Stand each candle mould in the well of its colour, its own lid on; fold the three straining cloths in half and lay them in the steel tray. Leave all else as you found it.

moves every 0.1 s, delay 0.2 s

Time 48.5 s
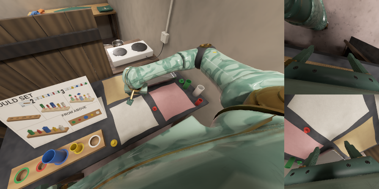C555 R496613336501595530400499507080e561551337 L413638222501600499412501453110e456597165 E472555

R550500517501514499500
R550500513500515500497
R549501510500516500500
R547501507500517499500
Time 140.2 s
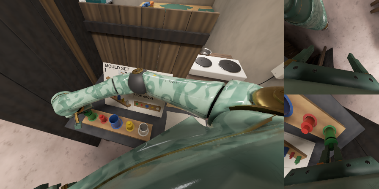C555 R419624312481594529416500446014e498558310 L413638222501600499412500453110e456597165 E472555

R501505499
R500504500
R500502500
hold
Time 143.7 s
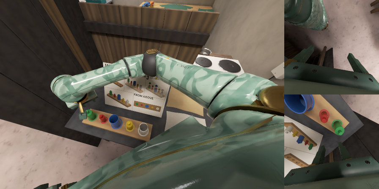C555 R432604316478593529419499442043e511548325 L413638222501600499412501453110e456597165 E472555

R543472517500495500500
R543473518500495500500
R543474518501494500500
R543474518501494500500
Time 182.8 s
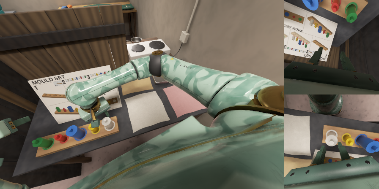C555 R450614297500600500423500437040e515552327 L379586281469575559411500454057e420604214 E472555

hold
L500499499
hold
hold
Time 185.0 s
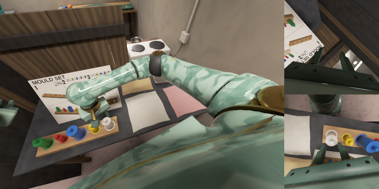C555 R450614297500600500423500437040e515552327 L367568298433533567449415490054e400594204 E472555

L531485524494525541500e480478483
L533481520495524545500
L535475515496523550500
L537472511498522554500e484479489
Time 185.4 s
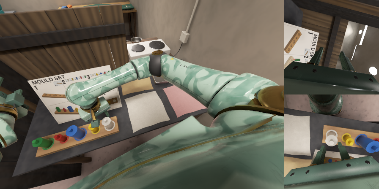C555 R450614297500600500423500437040e515552327 L377561310447505585503400508054e391585198 E472555

L541474506500521557500e487482491
L545481500502521558500e488482491
L547490495503521559500e488481491
L548500490504521559500e490481492
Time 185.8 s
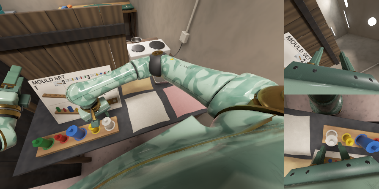C555 R450614297500600500423500437040e515552327 L392551315483482597574432501054e384577194 E472555

L546510485505522558500
L544516479508523559500
L539521475511523560500e492482494
L533525471513524561500
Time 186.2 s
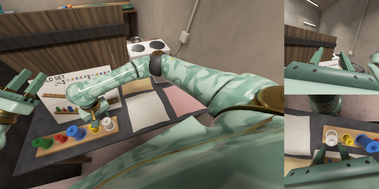C555 R450614297500600500423500437040e515552327 L412550312529483594595511472054e379568190 E472555

L525528468515526560500
L515532467515527559500
L504534467515528557500
L493535467513529554500
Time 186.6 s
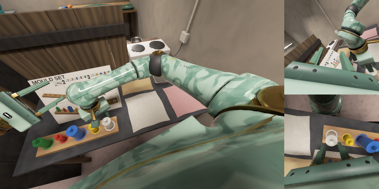C555 R450614297500600500423500437040e515552327 L426561300563512577538582457054e376561187 E472555

L484534468510528550500
L476532470508528546500
L471528472506527543500e498489499
L467523475504526539500e498491498
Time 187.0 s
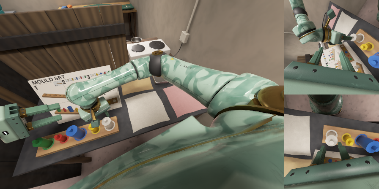C555 R450614297500600500423500437040e515552327 L424576286565552555453585475054e374553185 E472555

L465518477501524535500e498491498
L464512479500522532500e499492498
L466508482499519528500
L469505484498516524500
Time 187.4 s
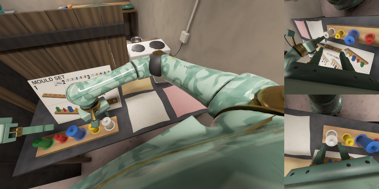C555 R450614297500600500423500437040e515552327 L410586275543582538411544507054e373548184 E472555

L473502487497514520500
L478501489497512516500
L483500492498509512500
L489499494498505508500
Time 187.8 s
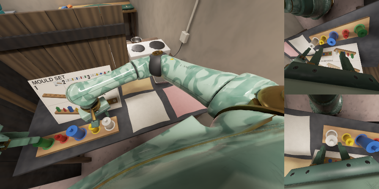C555 R450614297500600500423500437040e515552327 L397589269520594528405511529054e373544182 E472555

L494499497499503504500
L498499499500501502500
hold
hold
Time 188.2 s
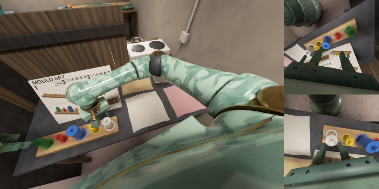C555 R450614297500600500423500437040e515552327 L392589266510597524407501538054e373543182 E472555

hold
hold
B500499498
B501494489
B503485475
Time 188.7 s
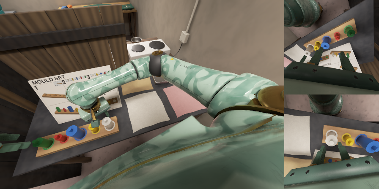C555 R450614297500600500423500437040e515552327 L391589266510597524407500538054e373543182 E472555

B504476460
B505468448
B506462438
B506457430
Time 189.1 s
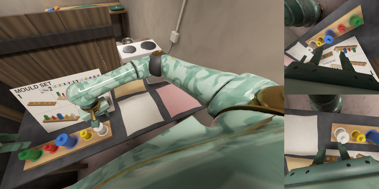C555 R450614297500600500423500437040e512552326 L392589266510597524407500538054e372543178 E472555

B506456428
B507457429
B506460434
B505465443
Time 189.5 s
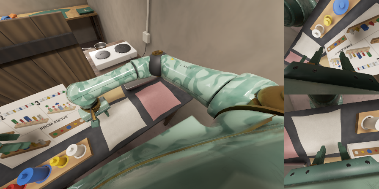C555 R450614297500600500423500437040e511552325 L391588266510597524407500538054e372543176 E472555

B505473455
B504482470
B502491485
hold
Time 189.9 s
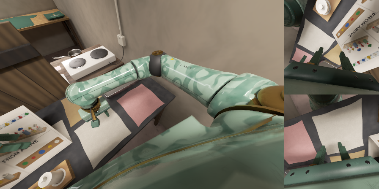C555 R449614297500600500423499437040e513552326 L391588266509597524407500538054e372543179 E472555

hold
hold
hold
hold
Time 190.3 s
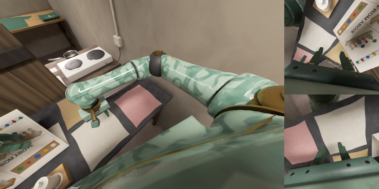C555 R450614298500600500423500437040e515552327 L391589266510597524407500538054e373543182 E472555

hold
R500501500500497500500 L502502499500501500500
R501503501500494500500 L505505500499502501500
R502505501500491500500 L508508500498504502500
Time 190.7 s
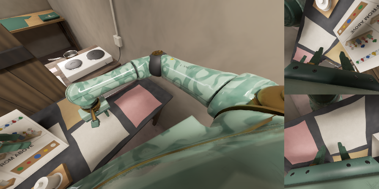C555 R450614297500600500423500436040e515552327 L391589266510597524407500538054e373543182 E472555

R502506502500488500503 L510510499497505502500
R502506502500485500500 L512513499497506502500
R502507502500484500500 L513514499497506502500
R502508502500483501500 L513514499497506502500
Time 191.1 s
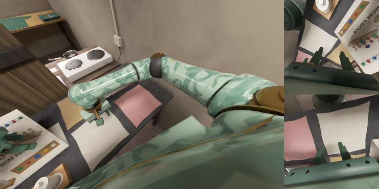C555 R450616298500600500434500425043e516554326 L395593266509598520410499544054e373546184 E472555

R502508502500483501500 L513514499496506502500
R502508502501483500500 L513515499496507503500
R502508503501483500500 L513514499497507503500
R502508502500483500500 L514514499497506502500
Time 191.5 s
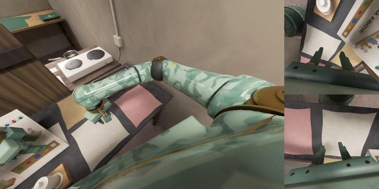C555 R451620299500600499454499411043e518557326 L400599266507599514414499552054e373553189 E472555

R502508502500484500503 L514514499496506502500
R502508503500484500500 L513515499496507503500
R502508503500483501500 L512515499497507503500
R502508502500483501500 L513515499497506502500
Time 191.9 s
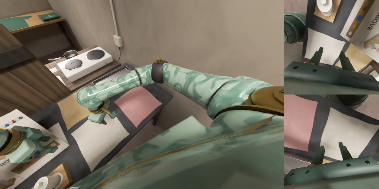C555 R452623300500600500478500402046e519560325 L406606265505600508420499560054e374559194 E472555

R502508502500483500500 L513516499497505502500
R502508502501483500500 L510517500497505502500
R502509502501483500503 L509517500497505501500
R502508502500484500500e504510497 L508518500498504501500
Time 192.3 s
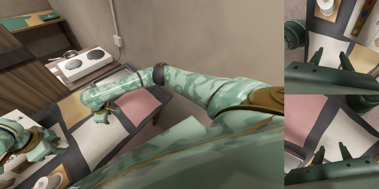C555 R453627302500600500504500400046e520563325 L411613265502600504426499567054e376565199 E472555

R502508502500484500500 L507519499499503501500
R502508502500483501500 L505519500e509515499
R502508502500483501500 L504519500500501501500e510514498
R502508503500483500500 L502520500e509512497
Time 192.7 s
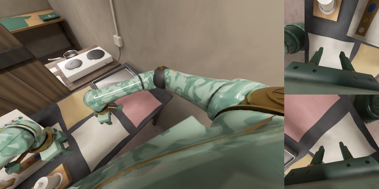C555 R453631302500600500528500404049e521567323 L414621265501600500430500571054e379571201 E472555

R502508503501483500500 L502520500500500500500
R502508502501483500500 L501520501
R502508502500484500500 L501519501
R502507502500486500500 L501517500
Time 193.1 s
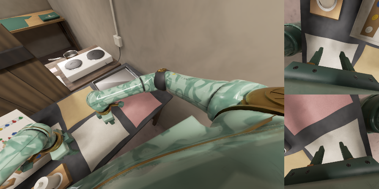C555 R454634304500600500552500414049e523569323 L415630265500600500430500571054e383576200 E472555

R502505502500489501503 L501514500
R501504501500492501500 L501510500
R501502500500494500500 L500506500
R500501500 L500502500
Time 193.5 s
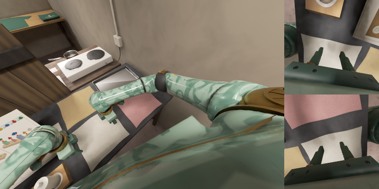C555 R455637304500600500567500426052e524571322 L416637265500600500430500571054e386580199 E472555

R500500500
L501500500
hold
hold
hold
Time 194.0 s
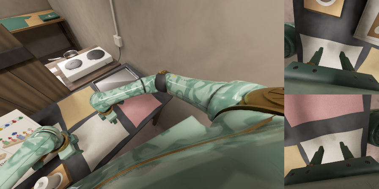C555 R455638305500600500570500429052e524571322 L416638266500600500430500571054e386580199 E472555

Re502507496
R500499499e505519488
Re507528481
R500500500e506530477
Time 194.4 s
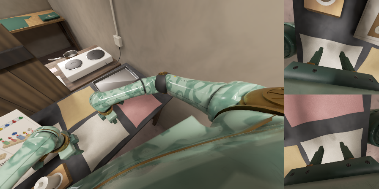C555 R455638305500600500570500429052e524572321 L416638266500600500430500571054e386581199 E472555

R500500500e504529475
Re502527473
Re500524470
R500500500e500517477
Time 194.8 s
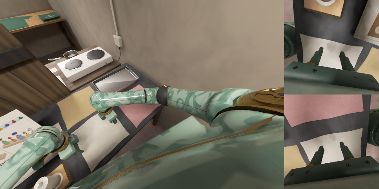C555 R455638304500600499570499429052e526584312 L416638266500600500430500571054e386580199 E472555

R500500500e500508489
hold
hold
hold
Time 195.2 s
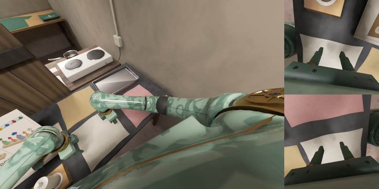C555 R455638305500600499570499429052e526591303 L416638266500600500430500571054e386580199 E472555

E501500
E516500
E543500
E569500
E581500
